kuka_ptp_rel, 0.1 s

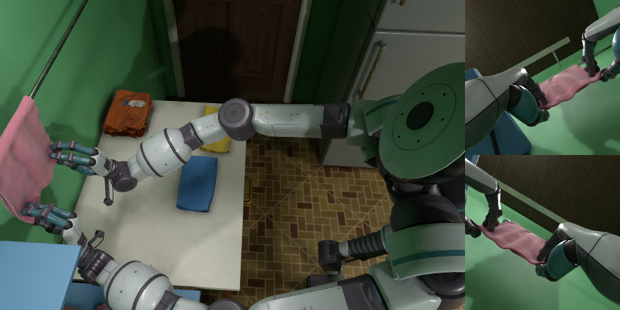R joints 107 15 -107 41 -83 -87 156, 1049 -81 1159, 85 15 50, -52 11 85, 10, tips 21 39 153, 30 67 155, 6 72 155. L joints 99 17 -84 41 -103 -79 158, 1050 98 1152, 86 -16 49, 50 10 -86, 15, tips 21 -39 153, 30 -72 155, 6 -77 155. Torso joints 416. Base. Camera 519 466 1963, 3 -59 -81, -100 -7 1

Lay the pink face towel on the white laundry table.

R: GRIP(0.7)
R: SET_thumb({thumb_x 0.2, thumb_y 1.5, thumb_z 0.0})
R: SET_index({index_x 0.0, index_y -1.9, index_z -0.4})
R: SET_middle({middle_x 0.0, middle_y -2.1, middle_z 0.0})
L: GRIP(5.0)
L: SET_thumb({thumb_x -0.2, thumb_y -1.6, thumb_z 0.0})
L: SET_index({index_x 0.0, index_y 1.9, index_z 0.1})
L: SET_middle({middle_x 0.0, middle_y 1.3, middle_z -0.1})
